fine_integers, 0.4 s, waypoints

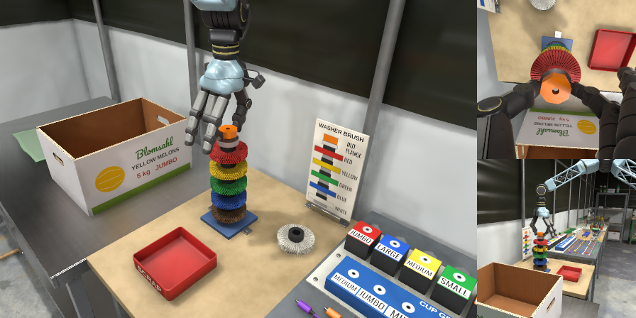R 803 262 296, 0 -1 -100, -95 -31 0, 41, tips 0 -34 176, 30 98 175, 0 30 178, -30 98 175. Camera 441 -408 664, 43 74 -51, 86 -51 0
80277,26198,29573,25426,-18352,59,4059,0,-3436,17587,3034,9818,17539,0,2954,17783,-3034,9818,17540

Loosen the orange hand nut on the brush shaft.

80154,26418,29357,24765,-19232,26,4481,0,-3743,17595,3034,9808,17547,0,3260,17774,-3034,9808,17547
